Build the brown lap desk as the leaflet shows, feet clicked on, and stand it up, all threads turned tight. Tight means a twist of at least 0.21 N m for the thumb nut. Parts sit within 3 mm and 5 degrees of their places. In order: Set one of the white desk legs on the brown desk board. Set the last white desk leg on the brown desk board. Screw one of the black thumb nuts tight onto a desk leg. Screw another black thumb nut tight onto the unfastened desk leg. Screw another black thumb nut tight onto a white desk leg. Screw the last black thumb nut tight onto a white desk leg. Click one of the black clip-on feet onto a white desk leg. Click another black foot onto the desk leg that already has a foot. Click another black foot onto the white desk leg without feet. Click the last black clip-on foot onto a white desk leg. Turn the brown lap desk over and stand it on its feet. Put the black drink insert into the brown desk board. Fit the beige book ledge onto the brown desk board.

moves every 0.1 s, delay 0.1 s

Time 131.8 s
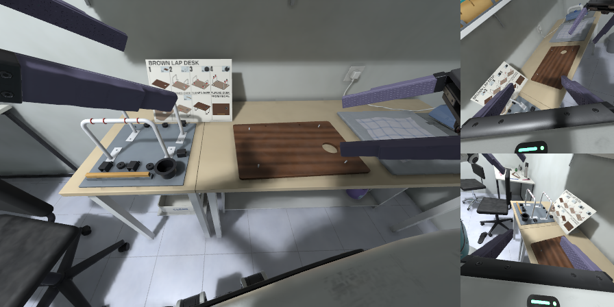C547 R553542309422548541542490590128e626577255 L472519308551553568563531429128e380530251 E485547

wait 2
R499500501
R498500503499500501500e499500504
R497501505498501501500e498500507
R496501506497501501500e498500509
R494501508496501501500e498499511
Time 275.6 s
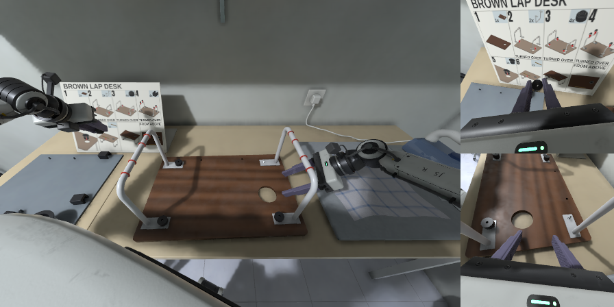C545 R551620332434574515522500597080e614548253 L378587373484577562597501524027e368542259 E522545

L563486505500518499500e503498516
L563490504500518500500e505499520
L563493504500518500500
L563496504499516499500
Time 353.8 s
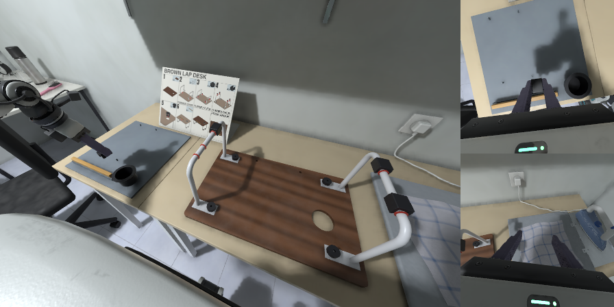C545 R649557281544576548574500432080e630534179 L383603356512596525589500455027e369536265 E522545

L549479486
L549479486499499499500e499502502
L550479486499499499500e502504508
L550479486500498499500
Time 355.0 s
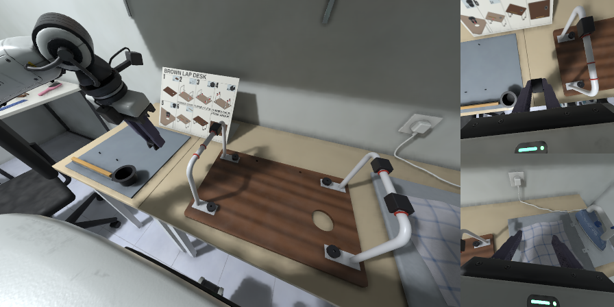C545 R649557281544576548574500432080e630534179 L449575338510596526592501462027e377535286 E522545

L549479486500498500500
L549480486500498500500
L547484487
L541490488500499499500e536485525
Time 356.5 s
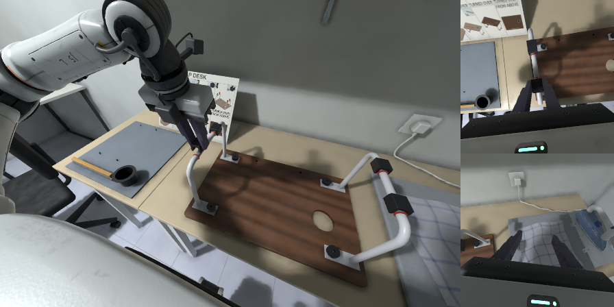C545 R649558281544576548574500432080e630534179 L481569329510596526594500466027e403527312 E522545

L499507499
L500509500
L500510500
L500511500
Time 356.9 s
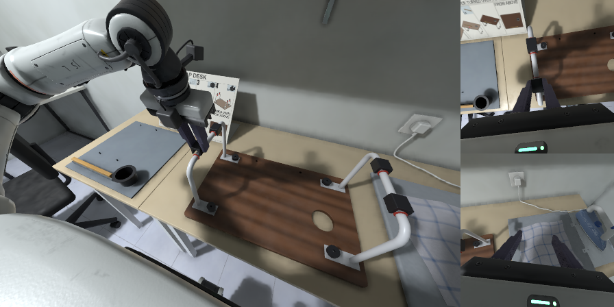C545 R649558281544576548574500432080e630534179 L481572329509596526594500465027e402529312 E522545

L500512500
L500513500
L500519500
L499525500
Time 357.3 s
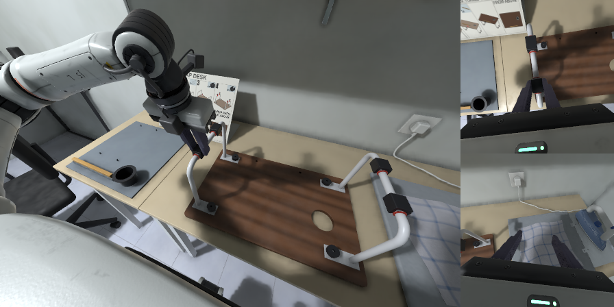C544 R649558281544576548574500432080e630534179 L481575329510596527594500466027e402530312 E522545

L500525500
hold
hold
hold
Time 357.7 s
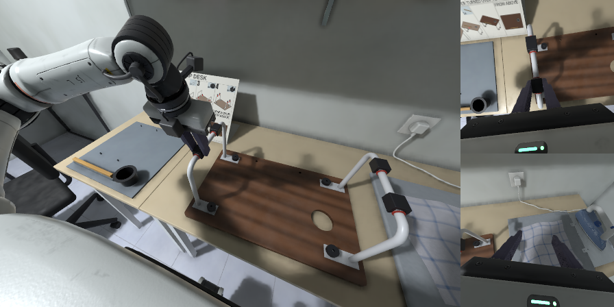C544 R649558281544575549574500432080e630534180 L481575330511595530594500466027e401530312 E522545

L500517499
L500510499
L500504499
L500499499
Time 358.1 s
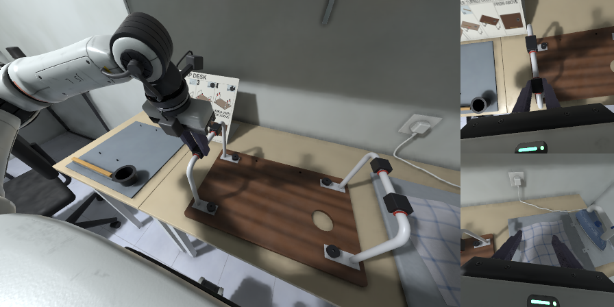C545 R649558281544576548574500432080e630534179 L481575329510595529594500466027e401530312 E522545

L500497500
hold
hold
hold
L500497499
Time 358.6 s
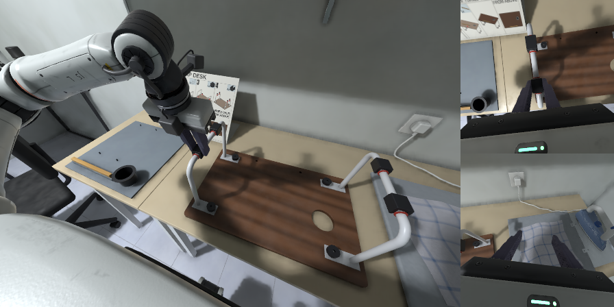C545 R649557281544576548574500432080e630534179 L481575329510596527594500465027e402530312 E522545

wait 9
R500500500500500500480 L500498499498500501533
hold
hold
hold
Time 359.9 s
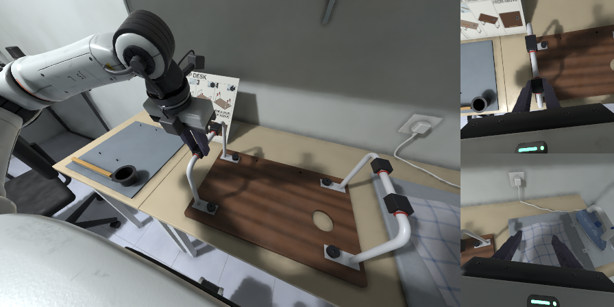C545 R649558281544576548574500432060e630533179 L481575329510596527594500465035e402530312 E522545

hold
hold
R497503503502496501500 L499493500500500500500
R493507509504488502500 L499479500501500499500
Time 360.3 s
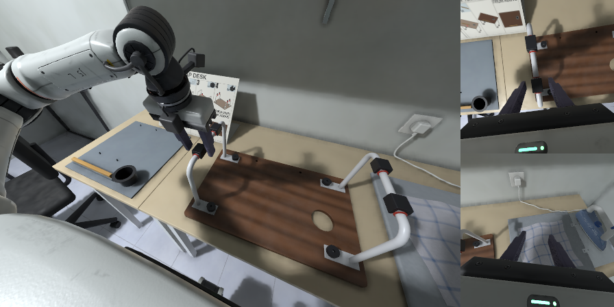C545 R648558281543575550575501434060e630534178 L481573329510596526594500465060e402529312 E522545

R490510513506483502500 L499472503503503497500
R488511514507481502500 L498474510504507495500
R486510514507480503500 L498480516505509492500
R486510514507480503500 L499485520507512489500
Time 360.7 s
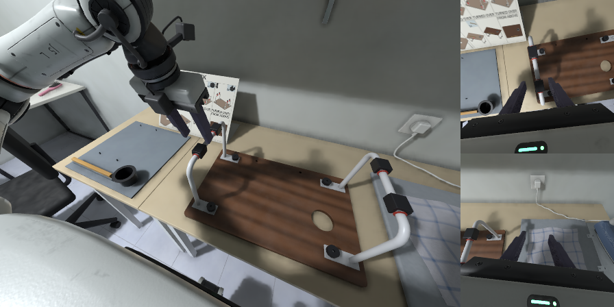C545 R644562287526572564589508455060e628539173 L480563332517594530591496459060e400527310 E522545

R487511513507481503500 L500489521508513488500
R486511511507481502500 L500490522508513488500
R485511509507480502500 L499492523508514487500
R485511507507480503500 L498495523508514487500
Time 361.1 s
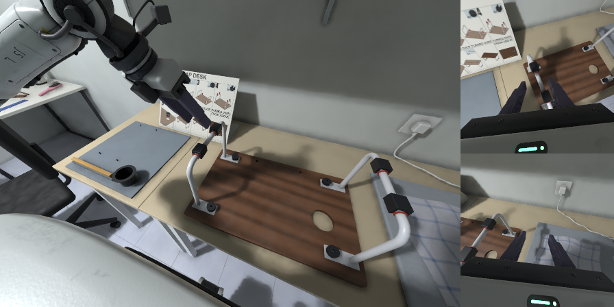C545 R636568293499564577598516488060e626542168 L480557342543583534577485438060e386533298 E522545

R484511505507481503500 L497499523508513488500
R483512503507481502500 L496502522508513488500
R482512501507480502500e501504504 L495506522508514488500
R481512499507480502500e503500506 L495509522508514488500
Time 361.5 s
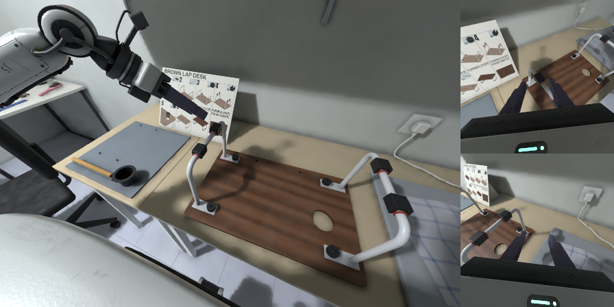C545 R630572294476556579597520515060e626542168 L478558351562571533562481424060e379535290 E522545

R481512497507480502500e504493507 L495512521508514488500
R480514494506480503500e506490511 L495514520508513488500
R480513493507480503500 L496518519508513488500
R480512492507480502500 L499521516509514488500
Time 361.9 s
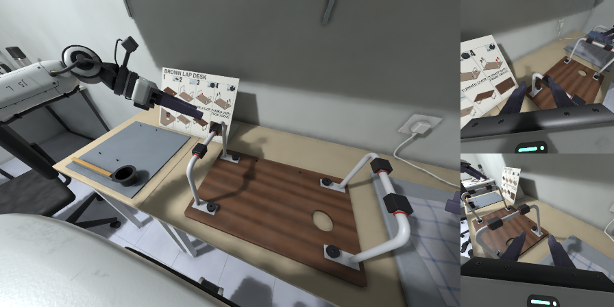C545 R621579292447545572585521549060e628540174 L476565361582552524538481410060e376537285 E522545

R480512491507480502500 L502525514509514488500
R480513489507480502500 L504529512508513488500
R480513488507481502500e507496524 L508533510508513488500
R480514487507481503500e506500526 L511537507509513488500e522525524
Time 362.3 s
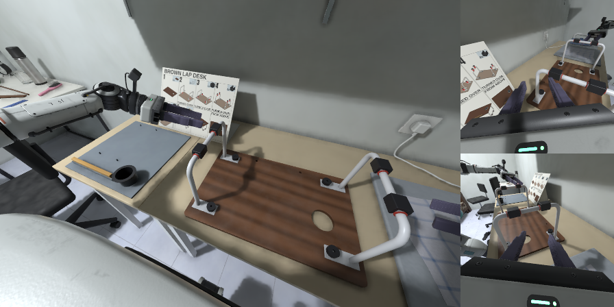C545 R612584287426536557565517574060e631536183 L478577367593534511516487402060e382544293 E522545

R480515486507480503500 L512539505509513488500e528529527
R480516485507480503500 L513538504508513488500e535533528
R481515485507480502500 L513538502507511490500
R481515484506480502500 L513535501505506494500
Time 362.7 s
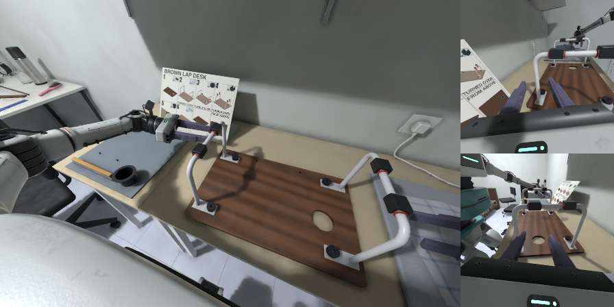C545 R603591280411527536539510591060e634538197 L483595368599516495495498400060e396559304 E522545

R482515484506480502500 L512532501502502498500
R484515485507481502500 L512529501
R484518487506484502500 L509521501
R484523490503489501500 L504510500
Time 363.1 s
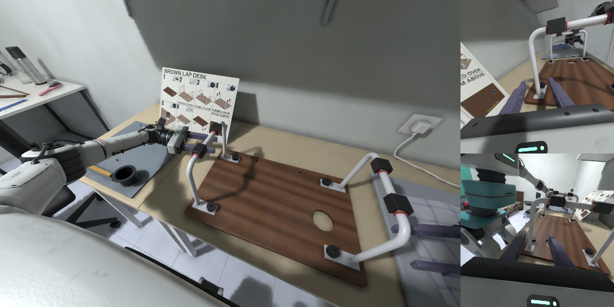C545 R596598274403521512512501599060e633542209 L488607369599514493493500400060e405566307 E522545

R484526493501494501500 L500502500
R485528497501498500500
R490522500
R496510500
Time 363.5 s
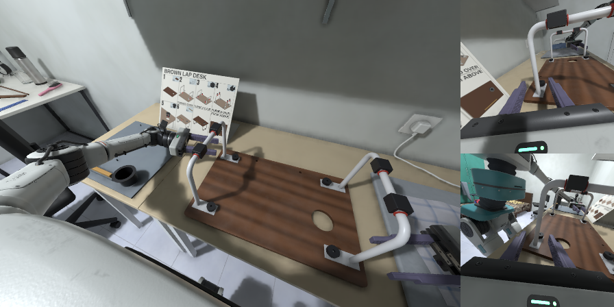C545 R590609272402520507507500600060e632547214 L488607369599514493493500400060e405567307 E522545

hold
R500500500
hold
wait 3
R492503501 L508502500
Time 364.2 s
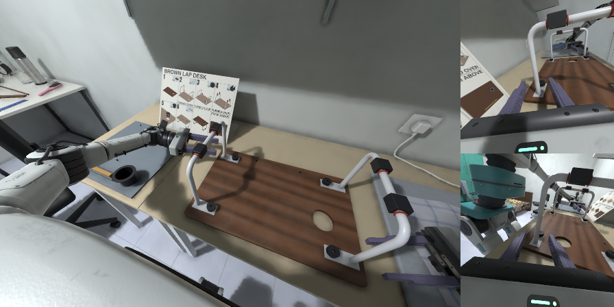C545 R589609272402521507507500600060e632548214 L488607369599514493493500400060e405567307 E522545

R483506501 L516505499
R480507501 L519506499500501499500
R480507502499500500500 L518506499
R481507502 L518505499
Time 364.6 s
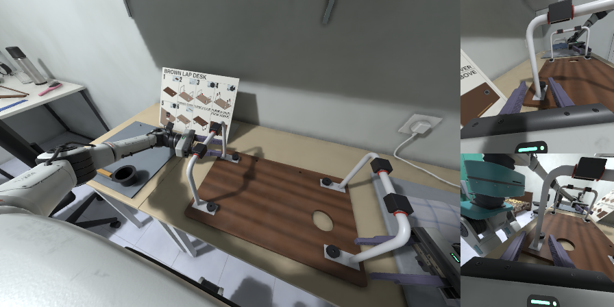C545 R581612273402521507507500600060e632548214 L496610368599513492492500400060e409569308 E522545

R483506501 L516505500
R490503501 L510503500
R497501500
hold
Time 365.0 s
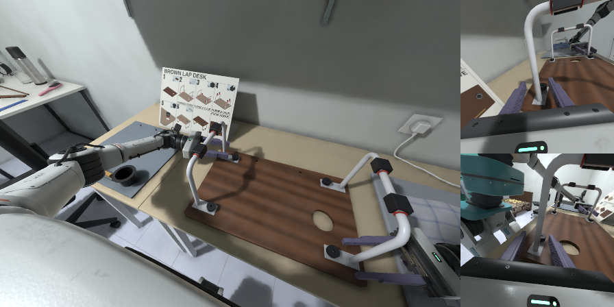C545 R577614273402521507507500600060e632549214 L500611368599513492492500400060e411570309 E522545

hold
R500500500500500500460 L500500500500500500460
R500500500500500500460 L500500500500500500460
R500500500500500500460 L500500500500500500460
hold
R500500500500500500460 L500500500500500500460
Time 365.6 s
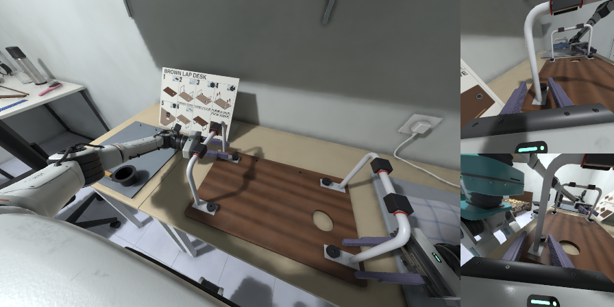C545 R577614273402521507507500600035e632549214 L500611368599514493492500400037e411570309 E522545

R500500500500500500476 L500500500500500500474
hold
hold
hold
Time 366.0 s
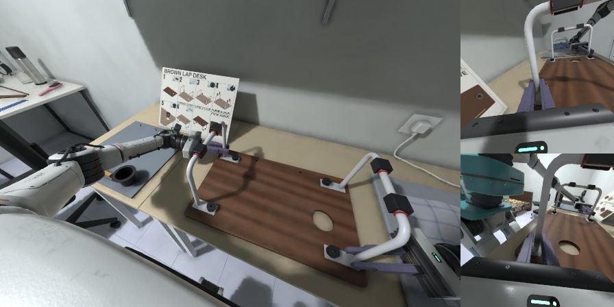C545 R577614273402521507507500600014e632549214 L500611368599514493493500400014e411570309 E522545

hold
R500499500 L500499500
R500493500 L500493500
R500484500 L499484500
R499472499 L499471498
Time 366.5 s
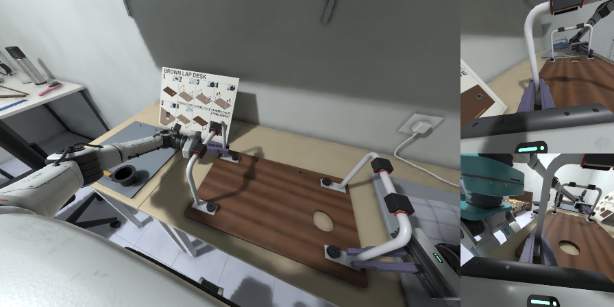C545 R576611272402521507507501600014e632548212 L500609368599514493493499400014e409569308 E522545

R499466497 L498464496
R499476496 L498475496e489487500
L499489498e497493501
hold
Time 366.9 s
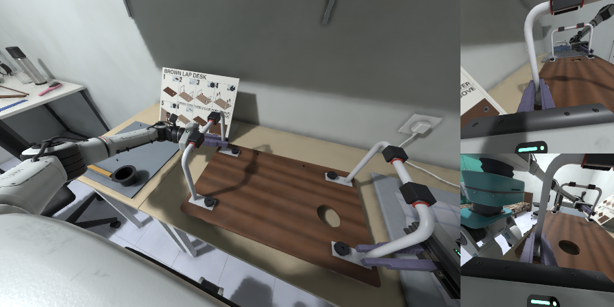C545 R576603272403521507507500600014e633544207 L500600367599514493493500400014e404564308 E522545

hold
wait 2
L500496499
hold
hold
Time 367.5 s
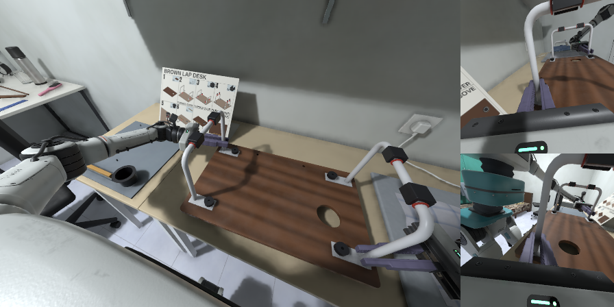C545 R576603272403521507507500600014e633544207 L500600367599514493493500400014e404564308 E522545

L499497499500501498500
hold
hold
hold
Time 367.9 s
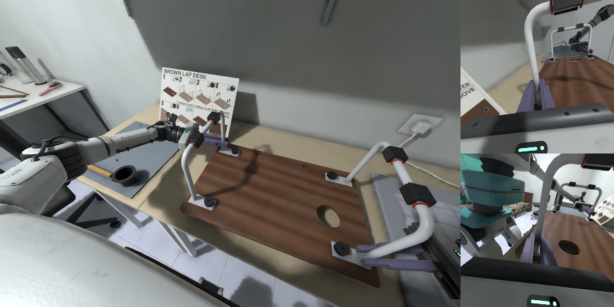C545 R576603272403521507507500600014e633544207 L499600367599514492492500400014e404564308 E522545

R500488499497500502500 L500494499497500500500
R500477499494500503500 L500490499494500501500
R500464500491501504500 L499484498491500502500
R500455500489501505500 L499481497489500503500
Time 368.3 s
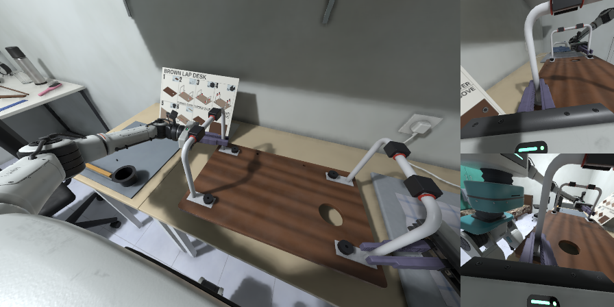C545 R576594272402519505507509599014e633542205 L499597367598517491493491401014e403561308 E522545

R500449501487500506500e501486493 L499480497487500503500
R501448502485500506500e500486497 L498482496485500504500e498493501
R501448503484500507500e500489498 L498485494484500504500e496487502
R501450504483501507500e500491499 L497488492484500505500e496485503
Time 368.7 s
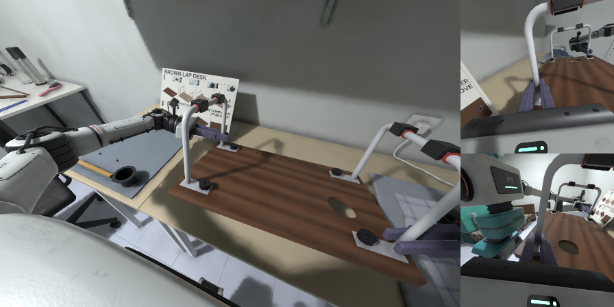C545 R577573272401512501505532594014e634536202 L499591365597522487494468405014e401556309 E522545

R501452505483501508500e500493502 L497488491484501505500
R501454506483501508500e500493504 L496490489484501505500
R502458507483500508500e499491505 L496493487483500505500
R502461509484501508500 L495494486484500505500
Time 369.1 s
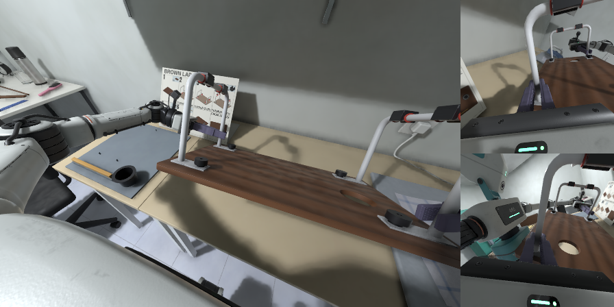C545 R577555275400503500502554584014e634533202 L497587361595526481498446416014e400552309 E522545

R502463510484501507500 L495494486484500505500
R503463512484501507500 L495493486484501505500
R504469513483501508500 L495496485483501506500
R505473515483501508500 L494499484483501506500
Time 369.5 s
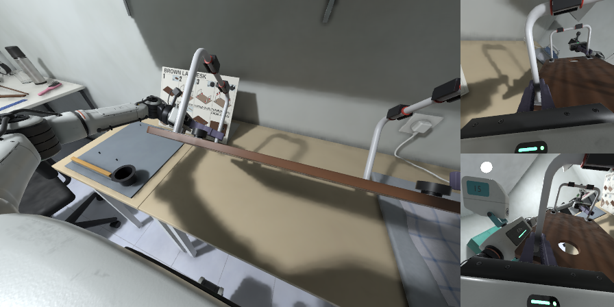C545 R579539279400494501496574567014e633529205 L495585356592529473504426433014e399549309 E522545

R505476515483501507500 L494499483484501505500
R505477516484501507500 L494499483484501505500e498493499
R505479517484501508500 L494498482484501506500e497494498
R506481517483501508500 L493497482484501506500e496497497
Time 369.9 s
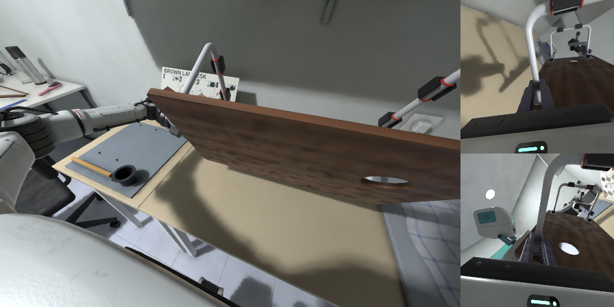C545 R582530286401485503488588545014e633527210 L493586349589529466512412455014e397547308 E522545

R506487518483501507500 L493500481484501506500e496497497
R506491519483501507500 L493502482484501506500
R506495520483501507500 L493503481483501505500
R506497519483502507500 L493502481483501505500
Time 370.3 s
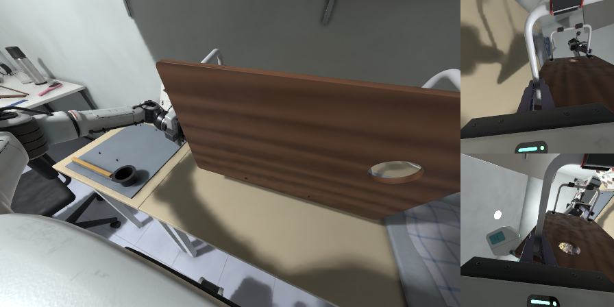C545 R584526294403476509479596520014e632526216 L490587341586528458521404479014e396546307 E522545

R506499518484502507500e500508507 L493501480484501505500
R507501518484501507500e499508508 L493500480484501506500
R506503518483501507500e498503507 L493499479483501506500
R505505517483501506500 L492499479483502505500
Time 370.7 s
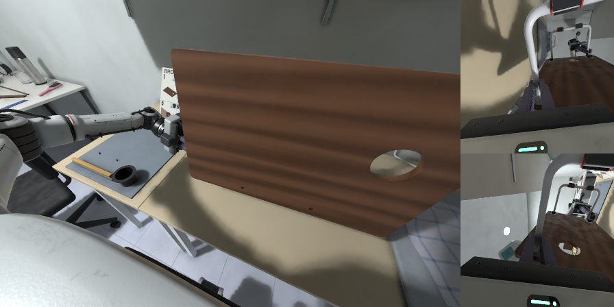C545 R588527303406470516469595495014e631529221 L487589332584524451531405505014e394546305 E522545

R505507516483501506500 L492498479484502505500
R505509516483501506500 L492497479484502506500
R505510515483501507500 L493496480484502505500
R505511515483501506500 L492495480484502505500
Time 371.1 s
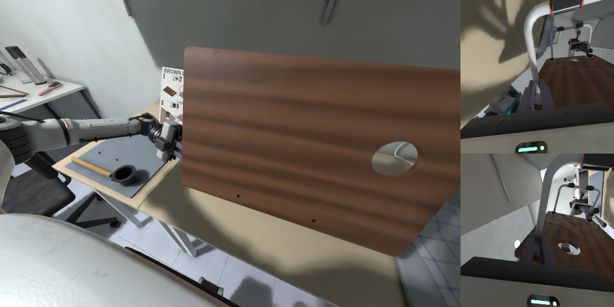C545 R590532311409467526459585467014e630531225 L483589323581518444541415532014e391546303 E522545

R505512515483501506500e500508503 L493493481484502505500
R505514514483501507500 L493491482484502505500
R505515513483501507500 L494490483484501505500
R505516513483501506500 L494489484484501505500
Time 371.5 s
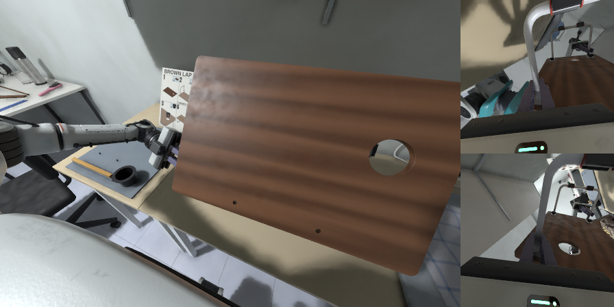C545 R593540318413466535452569446014e629535227 L480587315579510440549430553014e388546300 E522545

R504518512483501506500 L494490485484501505500
R503522510483501506500 L494492485484501505500
R503525509483501506500 L494493486484501505500
R503525508483501506500 L495492487484501505500
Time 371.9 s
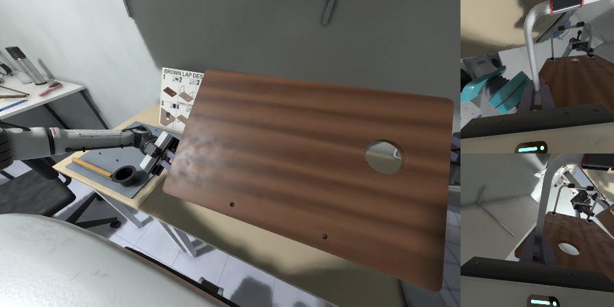C545 R594548322415468543447551432014e629537228 L478584309578503438554449567014e387545298 E522545

R503526506483501506500 L495491488484501505500
R502526504483501506500 L496490489484501505500
R502528503483501506500 L496491490484501505500
R501530502484501506500e501514496 L496492491484501505500
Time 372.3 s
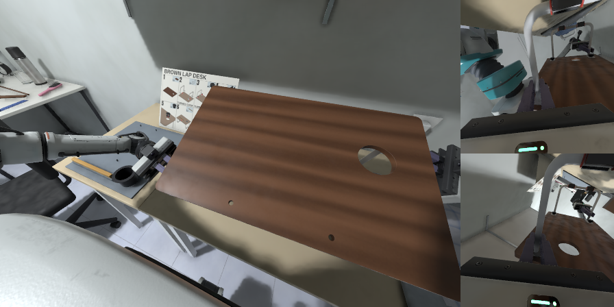C545 R595563325419474552442522421014e629542229 L477580304579493439559477578014e384545296 E522545

R501528501485501506500e500515495 L497493493486501504500e495498496
R501523499487500505500e500509497 L498494494488501503500e497496497
R500515499491500503500e500503500 L498495496492501502500e498497498
R500510499494501502500 L498496498495501501500e498497498
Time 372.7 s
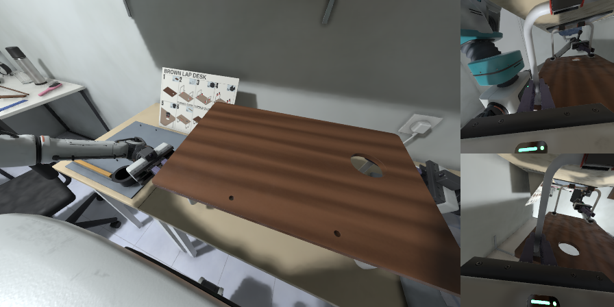C545 R595574325421479557441502419014e629546228 L476578302579486441560497580014e383544294 E522545

R500503499
R501499499
R501498500500500500500 L499498498501500499500
hold
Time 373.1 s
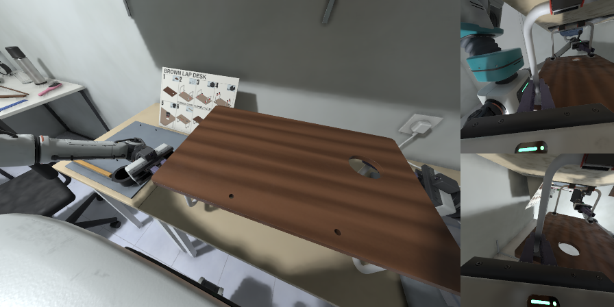C545 R595576325421479558441500419014e629546228 L476578302579486441560500580014e383544295 E522545

hold
R501501499 L499503499
R501506499 L499507499
R500508499 L499509500
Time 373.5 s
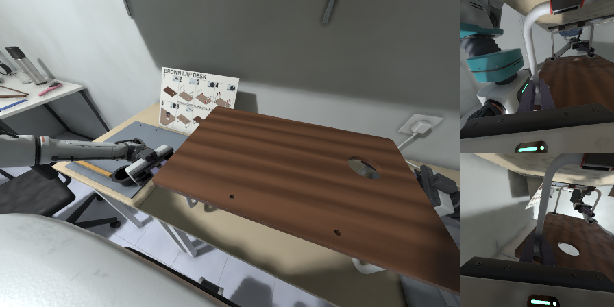C545 R595577325421479557441500419014e628547228 L476579302579486441560500580014e383544295 E522545

R500507499 L499508500
R500507500 L499508499
R500507500 L499508499
R500503499 L499504499
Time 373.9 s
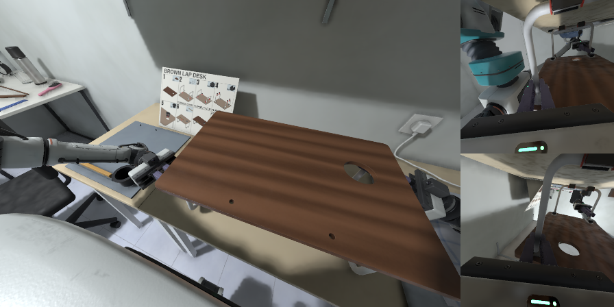C545 R595581325421479557441500419014e627550230 L476583302579486441560500580014e385546296 E522545

R501502499
L500499499
hold
R502504498500501500531 L500501499500500501540
L500500499501500501540
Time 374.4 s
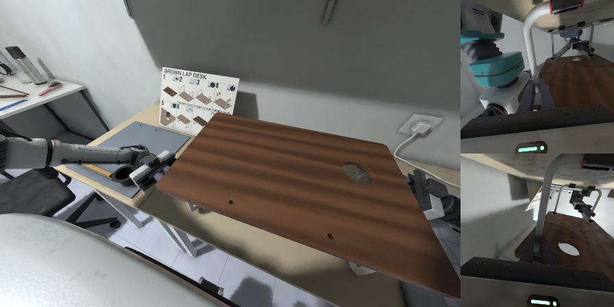C545 R595581326421480557441500419014e627550230 L476585302579485441559499580014e386547297 E522545

L500500500501500501540
L499500500501500501540
L500501500500500501540
L500501500500500500540
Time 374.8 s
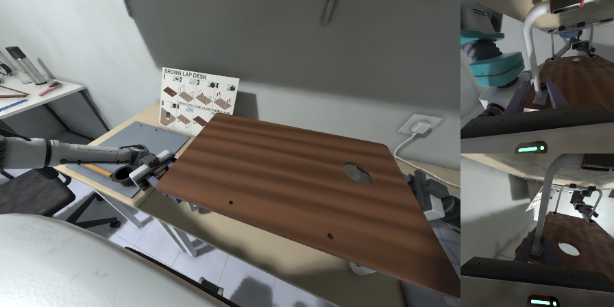C545 R596582325421479558441500419045e627551230 L475584302580486441559500580065e385546297 E522545

R499501500 L500501500500500500524
hold
R501500498 L498499501
R512497491500499500500 L487497509
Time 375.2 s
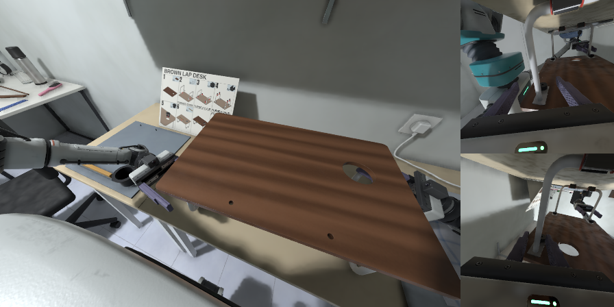C545 R596582325421479558441500419045e627551230 L475585302580486441559500580100e385546297 E522545

R524493483 L475495519500500499500
R531493479500499499500 L468494524
R531495478500499498500 L466494524501501500500
R524499482500498494500 L469497520504502501500
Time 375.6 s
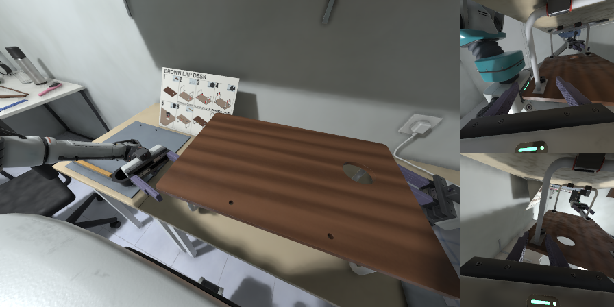C545 R605580319420480557442500419045e629550227 L466583309580485441559499580100e385546296 E522545

R515502487501497489500 L475501514508502502500
R507502490502497485500 L481504508513503503500
R503501490502496482500 L485506504517504504500
R502501490502495481500 L487506503518504505500
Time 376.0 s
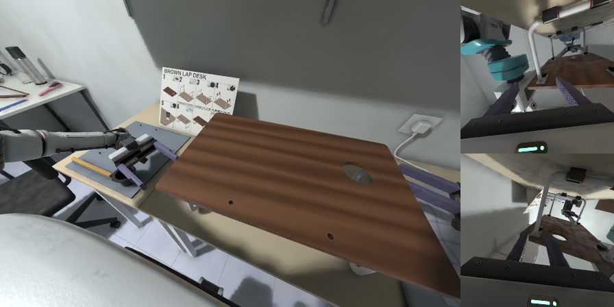C545 R612580312416494553446512417045e630545224 L454583316577498437563489577100e385544297 E522545

R503500490502495481500e504485487 L487507503518504505500
R503499489502496481500 L487508502518505505500
R504499488502496481500 L487507503518505505500
R505499487502495481500 L486507503518504505500
